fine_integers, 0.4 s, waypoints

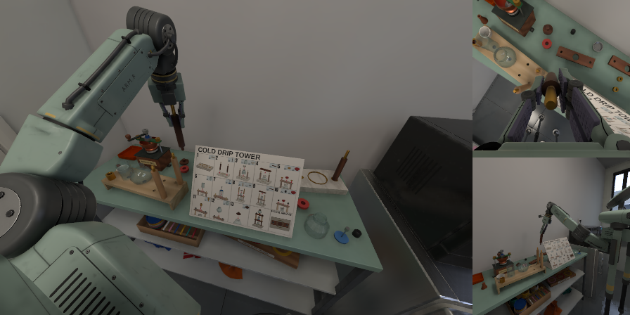R 596 442 1145, 27 28 -92, 71 -70 0, 23. Base. Camera 235 39 1347, 73 36 -57, 44 -90 0
59558,44153,114541,-27067,-11300,-5529,2266,0,0,0

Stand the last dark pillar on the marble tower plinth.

70547,38806,114810,-25910,-12912,-5733,1015,-1,0,0
